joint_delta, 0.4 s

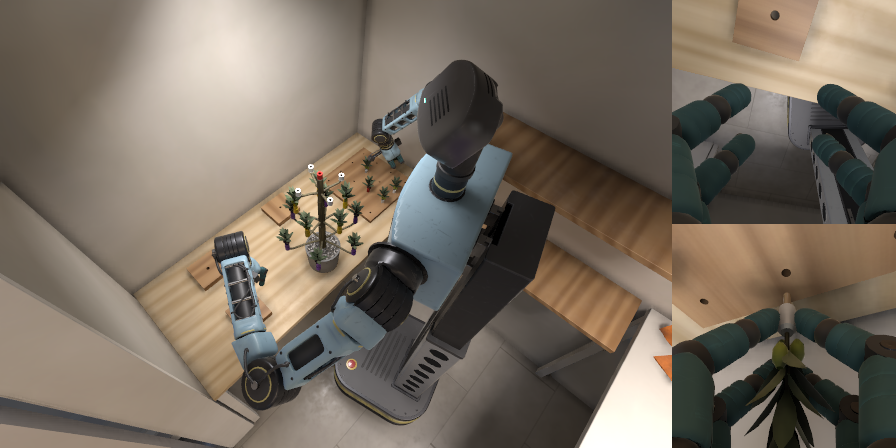R joints 67 65 -121 74 75 -58 59, 327 -551 79, -25 -34 -91, 80 -60 0, 5, tips 19 -9 130, 19 13 130, -19 5 129, -19 -6 129. L joints 31 49 -41 110 57 -100 132, 430 244 244, 0 0 -100, 0 -100 0, 39, tips 19 28 131, 19 -28 131, -19 -28 131, -19 28 131. Torso joints 817. Base. Camera 16 495 1201, 27 -49 -83, -87 -50 1

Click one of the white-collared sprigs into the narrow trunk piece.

R600585540707467332617495t500511495i500484492m500486493r500514493 L500500500500500500500501t500500500i500500501m500500501r500500500 B500500500
